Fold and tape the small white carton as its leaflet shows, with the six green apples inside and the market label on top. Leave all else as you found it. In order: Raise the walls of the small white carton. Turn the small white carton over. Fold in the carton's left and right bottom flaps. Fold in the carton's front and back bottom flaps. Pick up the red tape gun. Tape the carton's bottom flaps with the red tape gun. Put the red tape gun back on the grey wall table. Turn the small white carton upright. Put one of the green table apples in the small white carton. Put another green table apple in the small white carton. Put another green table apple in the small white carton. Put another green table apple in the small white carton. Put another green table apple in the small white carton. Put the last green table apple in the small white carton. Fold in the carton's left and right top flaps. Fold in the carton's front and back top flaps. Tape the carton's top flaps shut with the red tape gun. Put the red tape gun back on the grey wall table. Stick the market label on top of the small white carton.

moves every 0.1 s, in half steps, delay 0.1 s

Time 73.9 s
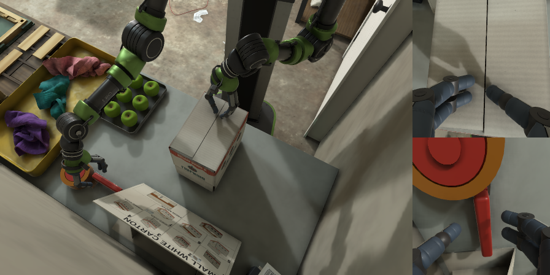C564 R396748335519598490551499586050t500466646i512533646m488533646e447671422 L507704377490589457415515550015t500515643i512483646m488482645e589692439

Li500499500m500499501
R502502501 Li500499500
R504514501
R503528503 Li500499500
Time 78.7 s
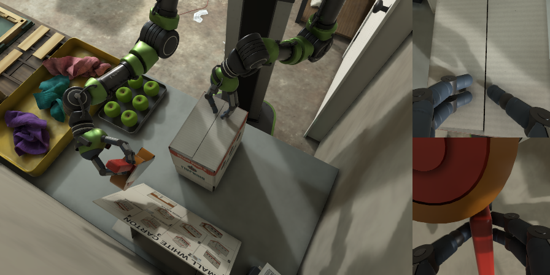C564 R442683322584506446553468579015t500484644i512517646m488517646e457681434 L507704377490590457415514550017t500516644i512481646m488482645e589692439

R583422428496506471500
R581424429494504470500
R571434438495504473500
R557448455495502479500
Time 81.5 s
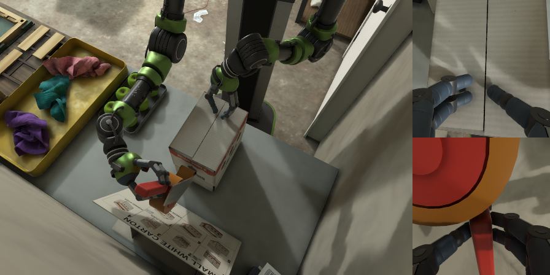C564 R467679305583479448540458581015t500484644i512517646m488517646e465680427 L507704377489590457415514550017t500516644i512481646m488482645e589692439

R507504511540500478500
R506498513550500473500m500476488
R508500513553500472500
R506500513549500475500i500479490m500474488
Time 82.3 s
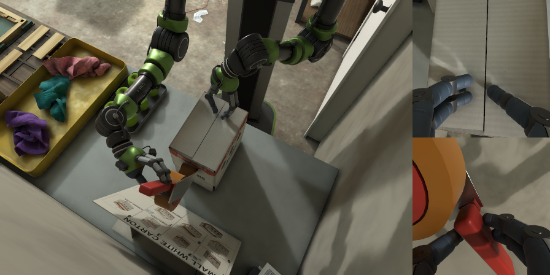C564 R469680308579483441527423558018t500479646i512510644m488519646e466682430 L507704377490590457415514550017t500516644i512481646m488482645e589692439

R511450517500498500500
R511450517500498500500
R516454525495498502500
R523462538487498506500i500488495
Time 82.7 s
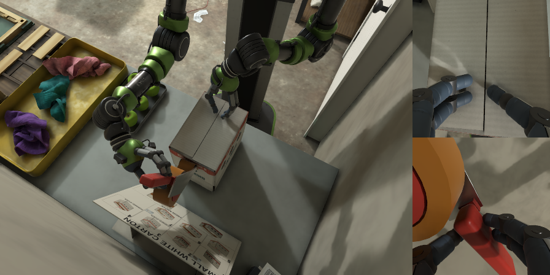C564 R470672310579483441529426560018t500479646i512510644m488519646e467683431 L507704377490590457415514550017t500516644i512481646m488482645e589692439

R527470548480498508500
R530474553477498511500
R531478556476498513500
R531478556474498512500
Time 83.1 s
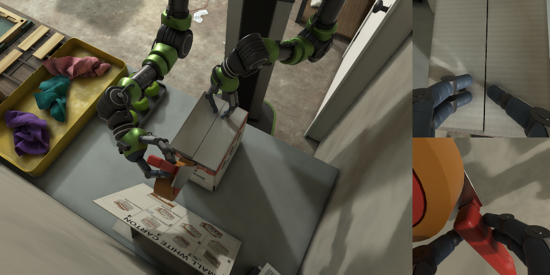C564 R473666317581481444534438570018t500479646i512510644m488519646e470686437 L507704377490590457415514550017t500516644i512481646m488482645e589692439

R531480556474498512500
R531478556475498510500
R531478556474500512500
R531478556474500512500t500536480i500489496m500472487
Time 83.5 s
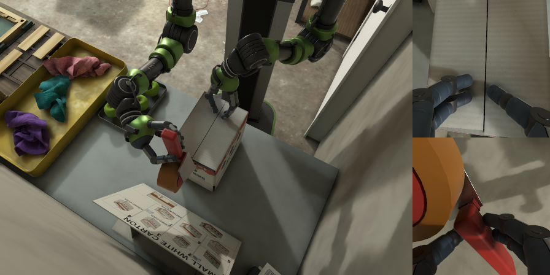C564 R478662326583479448540456581018t500479646i512510644m488519646e474689445 L507704377490590457415514550017t500516644i512481646m488482645e589692439

R530484558474498512500
R532492558472498513500
R532500558472498513500
R532506558471500515500
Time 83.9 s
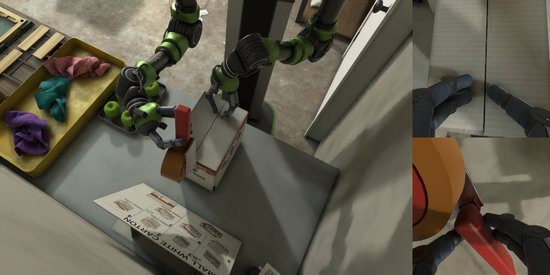C564 R483659335585478452543477587018t500480646i512510644m488519646e478690453 L507704377490590457415514550017t500516644i512481646m488482645e589692439

R532508558471498515500
R530508558471498515500
R531508556471498515500
R531508556471500515500
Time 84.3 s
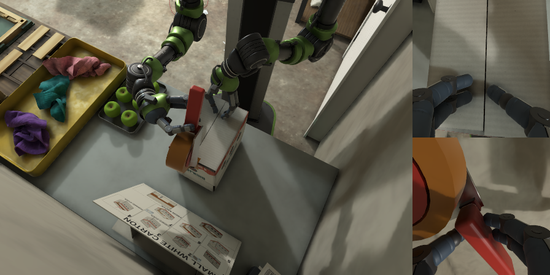C564 R489660345588478457544501590018t500480646i512511644m488519646e482692462 L507704377489590457415514550017t500516644i512481646m488482645e589692439

R531506556474500512500
R531504556480498508500
R528504553490498505500
R525504547
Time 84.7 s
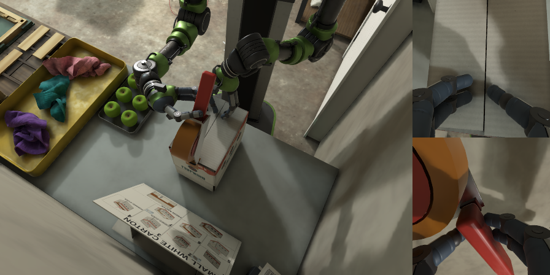C564 R494661354589479460544521588017t500481645i512511644m488519646e485692470 L507704377489590457415514550017t500516644i512481646m488482645e589692439

R518504534490500505500
R510504519476500513500
R504504506465500519500 L501498503502496501500
R500502500460500522500t500533482i500484494m500471486 L499482508502492501500
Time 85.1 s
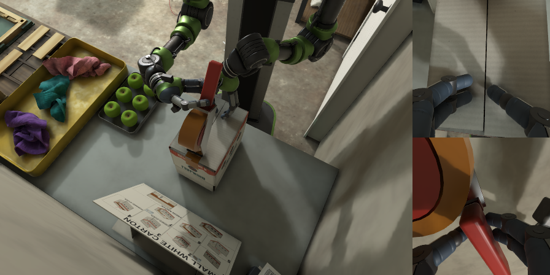C564 R497661361591480463542530586017t500482645i512513645m488520646e487691475 L507704377489589457415514550017t500516644i512481646m488482645e589692439

R498500499467500516500 L511474504501492503500t500506501i500498500m500497501
Rt500530484i500480492m500469485 L531476492502494505500t500508501i500494501m500494501
R501496503t500529484i500478490 L550486478505494510500t500510500i500491500m500491500
L562494469506496513500t500509500i500491500m500491500
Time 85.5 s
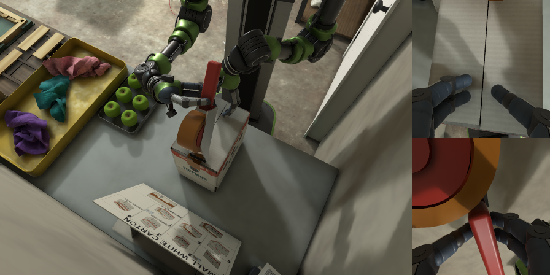C564 R497662361593483466538550578016t500485644i512517647m488520646e486692472 L509701377490590457413513547026t500522645i512479646m488479646e589692439

L559502460514502520500
L550508450523510525500
R502498501497500501500 L539512444531516532500
L532514439535518538500
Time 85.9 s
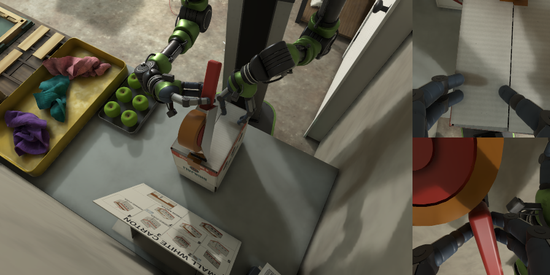C564 R497662361593483466538551577016t500485644i512517647m488520646e486692472 L517701371482591463412502547043t500531645i512471647m488471647e592692441

Rt500528485i500477490 L520518444538520541500
L511524453541518540500
L504526465535514534500
L502528477525510524500
